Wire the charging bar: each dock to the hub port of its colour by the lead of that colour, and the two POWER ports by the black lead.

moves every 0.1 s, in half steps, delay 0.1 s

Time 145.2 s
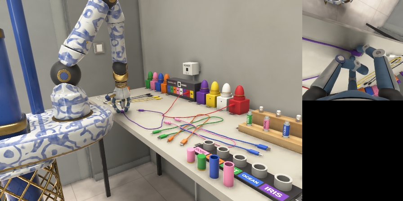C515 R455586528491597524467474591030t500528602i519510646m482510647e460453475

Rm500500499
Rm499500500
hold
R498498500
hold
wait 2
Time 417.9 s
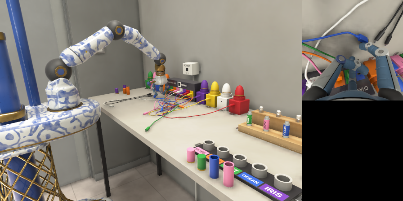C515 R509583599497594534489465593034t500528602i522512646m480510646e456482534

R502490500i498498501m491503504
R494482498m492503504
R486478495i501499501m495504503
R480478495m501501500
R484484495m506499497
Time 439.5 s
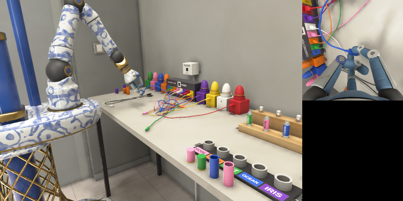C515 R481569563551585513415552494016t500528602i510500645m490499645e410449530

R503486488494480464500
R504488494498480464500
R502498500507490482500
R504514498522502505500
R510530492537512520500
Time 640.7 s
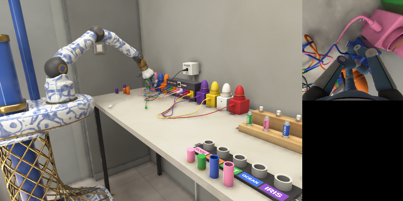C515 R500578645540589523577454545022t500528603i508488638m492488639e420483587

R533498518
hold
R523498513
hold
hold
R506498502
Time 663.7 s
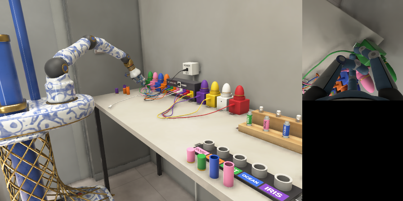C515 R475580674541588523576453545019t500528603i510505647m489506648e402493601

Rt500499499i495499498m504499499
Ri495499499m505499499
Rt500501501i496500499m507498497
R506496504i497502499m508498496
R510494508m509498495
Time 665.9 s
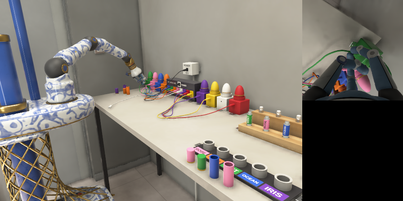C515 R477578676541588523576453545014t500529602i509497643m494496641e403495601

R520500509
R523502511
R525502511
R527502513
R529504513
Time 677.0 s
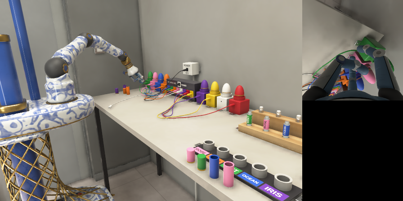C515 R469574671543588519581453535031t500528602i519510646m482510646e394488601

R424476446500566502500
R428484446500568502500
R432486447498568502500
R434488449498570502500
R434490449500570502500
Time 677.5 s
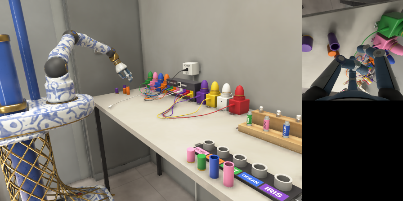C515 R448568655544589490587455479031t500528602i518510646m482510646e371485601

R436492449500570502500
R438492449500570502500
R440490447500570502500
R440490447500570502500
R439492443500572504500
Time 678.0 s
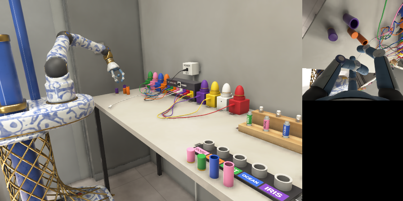C515 R431565640529590467558456432031t500528602i518510646m482510646e363485600

R439492443502570502500
R435492439502568502500e473482483
R433492435502566502500e467480478
R431496433500562502500
R429500433500556502500
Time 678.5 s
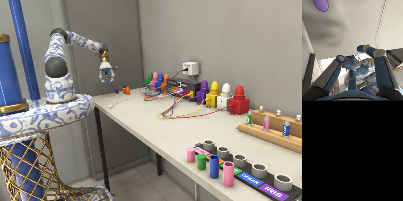C515 R414563624505591458509458410031t500528602i518510646m482510646e355479595

R443504445500540502500
R462508462500522502500
R481508483
hold
R500500500
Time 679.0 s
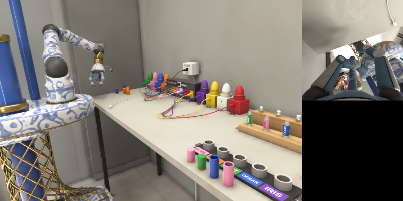C515 R402565614494591459487458410031t500528602i518510646m482510646e350475590

hold
hold
B500494500
B500484499
B499471499
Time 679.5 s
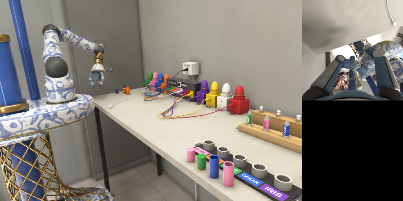C515 R404565612494591458487458410031t500528602i518510646m482510646e352475588

R502498496 B499461499
B499452499
B499446498
B499442498
B499442499
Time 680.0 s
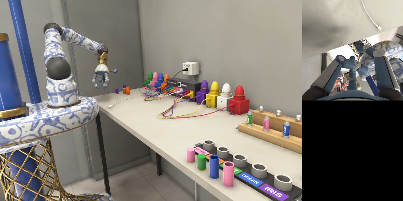C515 R417565589494591458486458410031t500528602i518510646m482510646e365475565

B499444499
B499447498
B499454498
B499463499
B500473500
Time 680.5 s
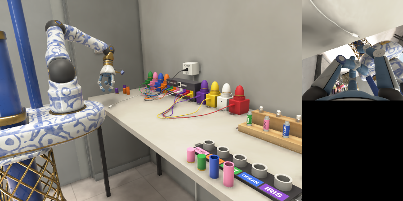C515 R430565566493591458486458410031t500528602i518510646m482510646e378475543

B500484500
hold
hold
hold
hold
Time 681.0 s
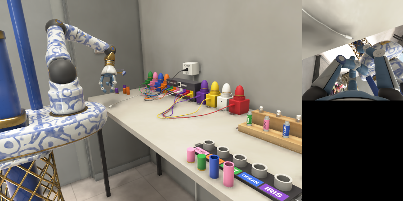C515 R432565563493591458486458410031t500528602i518510646m482510646e380475539

hold
hold
hold
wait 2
R500516502
R500534504
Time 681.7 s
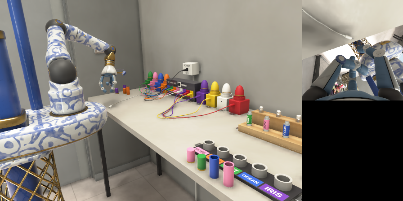C515 R432565562493591458486458410031t500528602i518510646m482510646e380476540

R498552510
R497562514500498500500
R497554512
R500534504
R500516500
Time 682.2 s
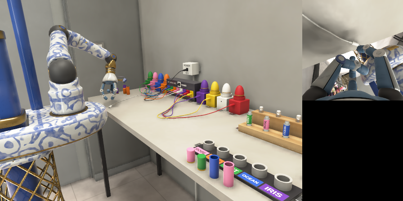C515 R431578565494590458487457411031t500528602i518510646m482510646e381483545

hold
hold
hold
R502504492500502498500
R507512484500506498500
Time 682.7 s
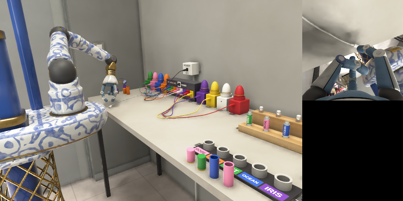C515 R431580564494591458486458410031t500528602i518510646m482510646e380483545

R507520482500508500500
R507526488500506500500
R504526494500504500500
R502522498
R500516498
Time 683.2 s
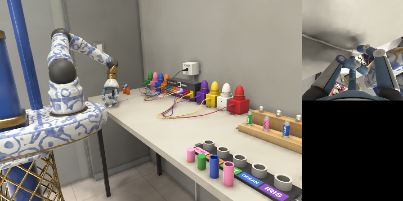C515 R433586562492591458482458411031t500528602i518510646m482510646e382486547

R500508500
hold
R500500500
hold
Rm500500501
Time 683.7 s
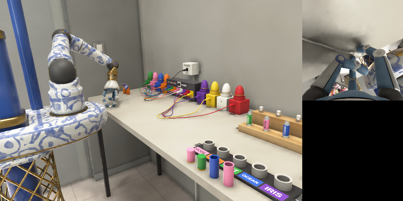C515 R433587562492591459482458411031t500528602i518510646m482510646e382487547

hold
R500502500m500501502
hold
Rm499501501
Rt500500501m498501501
Rm497501500
Rm496501500
Rm496500500
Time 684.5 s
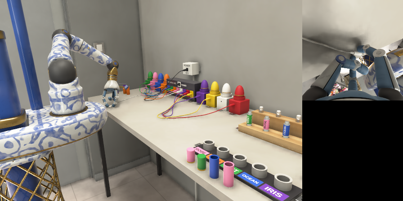C515 R433587562492591459482458411031t500528603i518510646m482511647e382487548

R498500496500496500500
R498498496500492500500
Rm497500502
Rm500500501
Rm503500501
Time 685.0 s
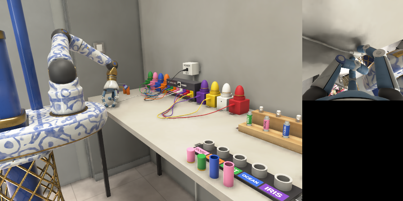C515 R432587561493591458485458411032t500528603i518510646m479511647e381486547

Rm505500500
R500500498m507499499
Rm507499497
R500498500m505498497
Rm499499499
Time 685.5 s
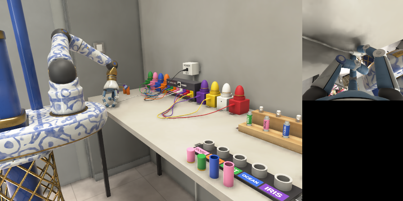C515 R432587561493591458485458411028t500528603i518510646m487510645e381486547

Rm496500501
Rm495501502
hold
Ri491495501m509494501
Ri482490493m518489492
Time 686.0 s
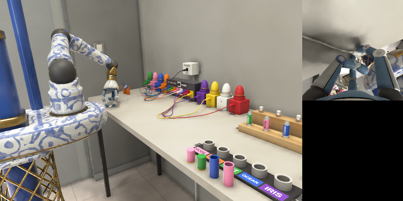C515 R432587561493591458485458411029t500528603i517510647m484509647e381486547

Ri481489492m518489491
Ri482490489m522487484
Ri477491484m523491483
Ri476493484m523494484
Ri476496485m523497485
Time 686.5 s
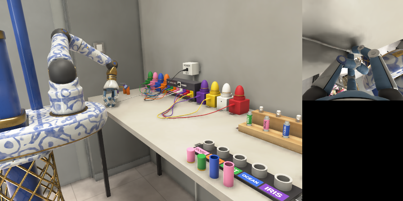C515 R432587561493591458485458411016t500528603i511499643m491498643e381486547

Ri477498486
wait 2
R500486500
R500472500e490488490
R500468498
R500476498
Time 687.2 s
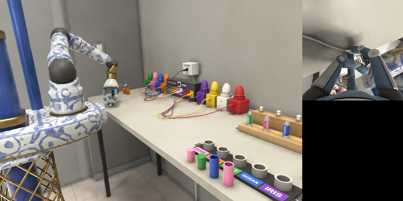C515 R432583561493591459485458410016t500528603i511499643m491499643e380484545

R500488500
hold
hold
hold
R509500486
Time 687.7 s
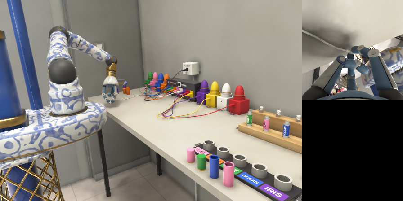C515 R432581561493591458485458411016t500528603i511499643m491499643e380483545

R517500471500498500500
R528500453
R537502444500496498500
R541502438
R541500436500496500500
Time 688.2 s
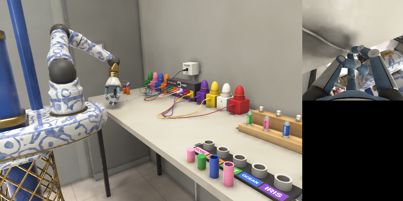C515 R439581551494591459487458410016t500528603i511499643m491498643e382480544

R543500436498494500500
R545500438498494500500
R545498440500494498500
R545498440500494498500e524494503
R547498440
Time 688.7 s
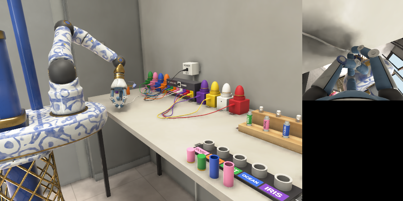C515 R452581533496591459491458409016t500528603i511499643m491499643e390476543

R549498440498496500500
R549496440498494500500
R549496442498494498500
R551496444498496498500
R553496446500496500500
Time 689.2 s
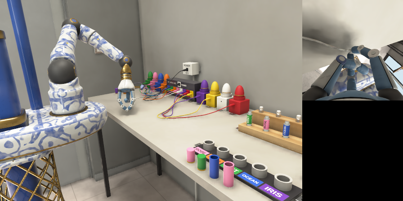C515 R465581518498591458495458410016t500528603i511499643m491499643e401474544

R553496446500496500500
R548496450498496498500
R536496462498496498500
R523498475
R513498489
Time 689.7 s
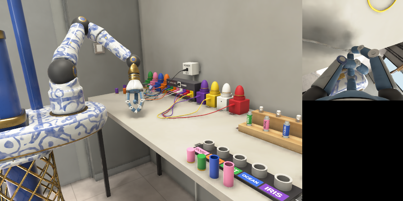C515 R476580507499591458498458409016t500528603i511499643m491499643e412473543

hold
R500500500
hold
R500498498
R509492488500498500500
R521484477500494500500
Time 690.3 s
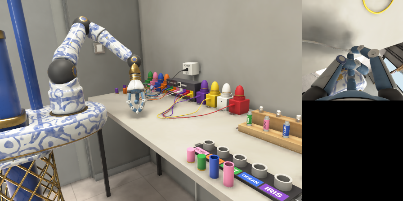C515 R477580506500591458498458409016t500528603i511499643m491499643e413473543

R534472464500488500500
R542464452500484500500
R549460448500482500500
R550460450498480500500
R550458452498478500500
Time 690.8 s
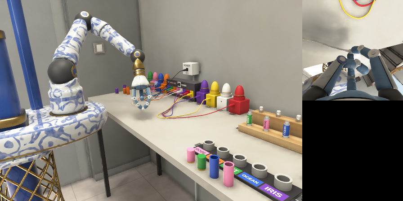C515 R486573497504591459508458409016t500528603i511499643m491499643e419468538

R550458454498476500500
R552460454498476500500
R554462455498476500500
R556466457498476498500
R560470459500474498500
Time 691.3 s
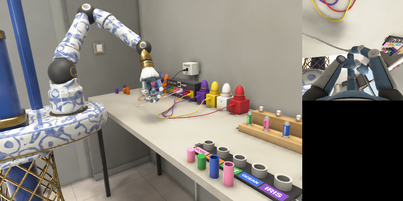C515 R501561483513591460529458414016t500528603i511499643m491499643e428460527

R562474461500474500500
R566478461498474500500
R570484461498474500500
R572488465500474498500
R574492470500476498500
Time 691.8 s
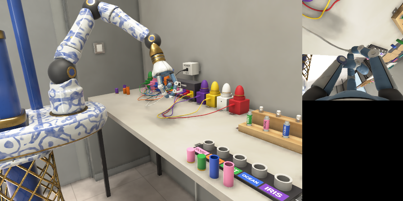C515 R517556474521591463546458422016t500528603i511499643m491498643e437457518

R573496473500476500500
R575502480500478500500
R577504484500480498500
R575508490500482498500
R572512493500482498500
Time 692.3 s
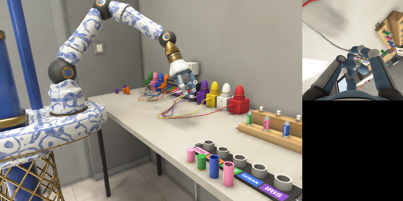C515 R539555468529591469562458434016t500528603i510499643m491498643e454462508

R556512495500488498500
R536508498500492498500
R516502501
hold
hold
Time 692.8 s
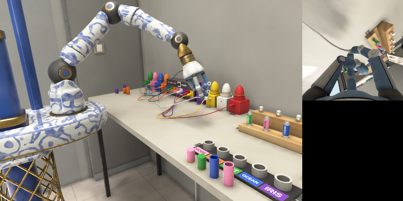C515 R550557467532590472567457440016t500528603i510499643m491498643e460465505

hold
hold
R505502512500492500500e500506506
R511504525500482500500e500504502
R516504537500472500500e500496492
R520506543500462500500
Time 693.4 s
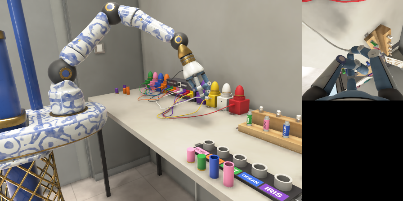C515 R551558470534590474571457444016t500528603i511499643m491498643e459466506

R520508545500456502500
R520508543500454500500
R518508539500454500500
R516508537500454500500
R516510537500452500500
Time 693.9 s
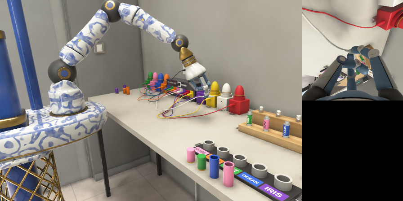C515 R557560483541590490588457479016t500528603i511499643m491499643e461464497

R514512537500452500500
R514512537500452502500
R514514539502452502500
R514516541502454500500
R516518541500454500500
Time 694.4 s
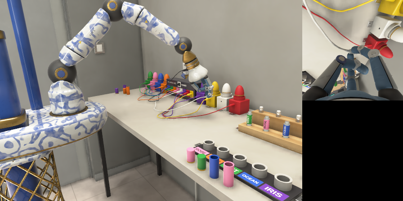C515 R561563493541591508589458518016t500528603i510499643m491499643e466465487

R518522543500454500500
R520528543502458500500
R522540537502468500500
R525548531500480500500
R521542521500490500500
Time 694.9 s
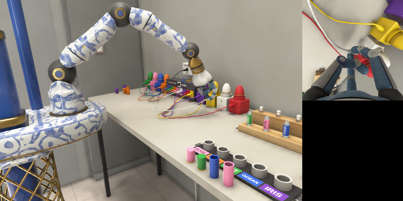C515 R567571504536591522577458548016t500528603i510499643m491499643e475475483

R515528513
R510512506
R506504504
hold
R500498500
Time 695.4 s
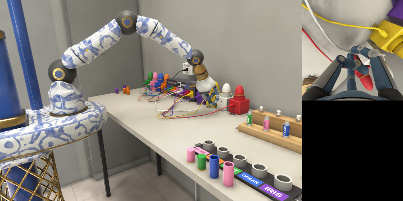C515 R570576507535591523576458550016t500528603i510499643m491498643e478479484

hold
hold
R516498511
R531496520
R529498519
R517500511
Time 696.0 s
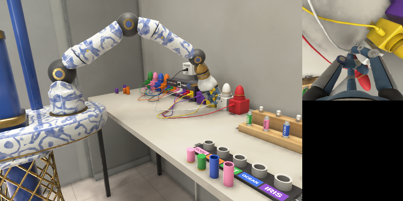C515 R574576510535591523576458550016t500528603i510499643m491498643e480483486

R512500507
R514498507
R512500509
R512498509
R512498509
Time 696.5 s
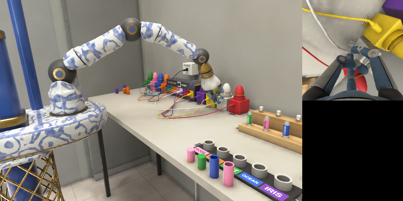C515 R577576511535591523576458550016t500528603i510498643m491497643e481487487

R514500507
hold
R506500502
hold
hold
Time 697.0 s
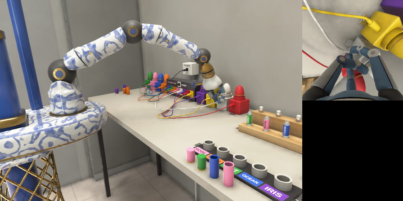C515 R578576512535591523576458550017t500528603i510497642m491495642e482489488

Ri498503498m501503499
Ri511507499m487507501
Ri511507499m489507499
Ri513507500m487508501
Ri505507504m495508504
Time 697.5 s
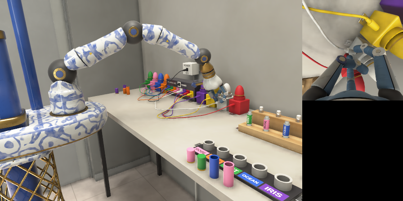C515 R579576513535591523576458550027t500528603i519502641m482501641e482489488

Rt500500499i499505505m501506505
Ri495504505m504504504
hold
Rm505502501
Rm506503500
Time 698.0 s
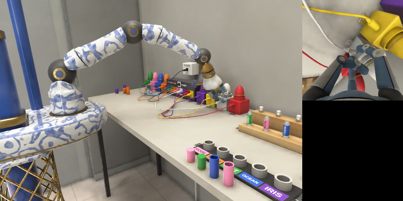C515 R579576512536591523576458550030t500528602i518509646m481508647e482489488

Ri499500500m507503500
Rm505503499
R496500500t500500499m501501499
R481494489504506494500m497500500
R465490478506510490500t500500501m495498500
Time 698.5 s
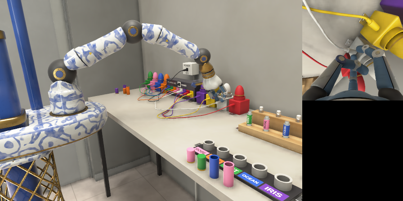C515 R578575512536590523576457549026t500528601i517509646m488511646e482488488

R467502478m496499500
R484522489500502498500m498500500
R498524498
hold
Rt500500499
